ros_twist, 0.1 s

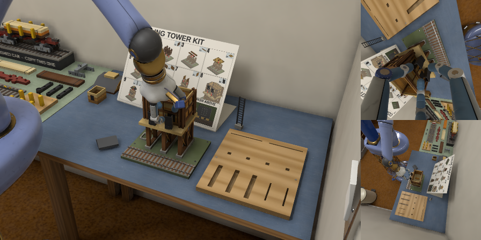R 338 -368 186, 41 2 -91, -50 84 -20, 36, tips 0 -26 147, 22 13 147, -22 13 147. Base. Camera -429 -750 733, 76 33 -56, 41 -91 1

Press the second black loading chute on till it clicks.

twist: {linear: {x: 0.031, y: 0.008, z: -0.070}, angular: {x: 0.00, y: 0.00, z: 0.00}}
gripper: {position: 0.036}
thumb: {thumb_x: 0.000, thumb_y: 0.000, thumb_z: 0.000}
index: {index_x: 0.000, index_y: 0.000, index_z: 0.000}
middle: {middle_x: 0.000, middle_y: 0.000, middle_z: 0.000}
cmd_vel: {linear: {x: 0.000, y: 0.000}, angular: {z: 0.00}}
